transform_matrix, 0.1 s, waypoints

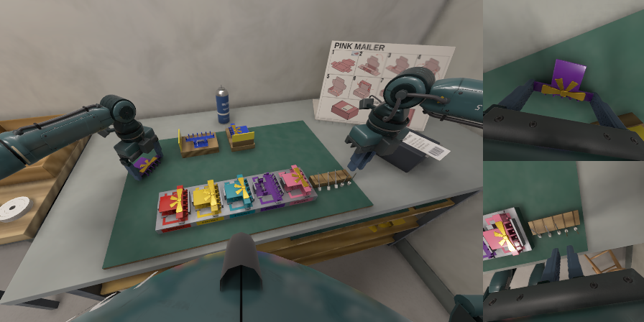R 438 -308 956, 0 0 -100, 23 -97 0, 14. L 526 311 863, 0 -1 -100, 94 -34 0, 101. Base. Head 0 46. Camera 110 0 1309, 70 0 -72, 0 -100 0
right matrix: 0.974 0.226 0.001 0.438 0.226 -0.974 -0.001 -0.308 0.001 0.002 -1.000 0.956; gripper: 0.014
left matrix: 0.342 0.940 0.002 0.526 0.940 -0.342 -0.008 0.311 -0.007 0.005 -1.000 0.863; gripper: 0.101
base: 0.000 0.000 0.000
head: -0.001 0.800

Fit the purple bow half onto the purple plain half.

right matrix: 0.972 0.236 0.001 0.438 0.236 -0.972 -0.001 -0.308 0.001 0.002 -1.000 0.955
left matrix: 0.334 0.943 0.001 0.526 0.943 -0.334 -0.009 0.311 -0.008 0.004 -1.000 0.863; gripper: 0.093
head: 0.017 0.802
